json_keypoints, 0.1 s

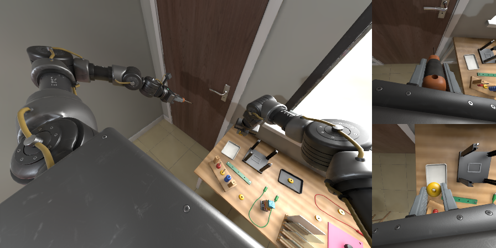R 649 21 240, 25 3 -97, 13 -99 0, 29. L 552 415 379, 70 -25 -67, -34 -94 0, 32. Base. Camera 111 45 862, 50 36 -79, 59 -81 0
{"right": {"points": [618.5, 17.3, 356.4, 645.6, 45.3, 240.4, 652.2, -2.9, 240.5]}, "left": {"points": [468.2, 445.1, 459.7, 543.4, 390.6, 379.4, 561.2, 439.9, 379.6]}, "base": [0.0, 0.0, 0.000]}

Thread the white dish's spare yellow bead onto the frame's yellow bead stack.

{"right": {"points": [618.6, 17.4, 359.2, 646.2, 43.4, 243.2, 652.1, -0.3, 243.2]}, "left": {"points": [468.0, 445.2, 463.7, 548.8, 406.0, 383.6, 555.6, 424.8, 383.7]}}
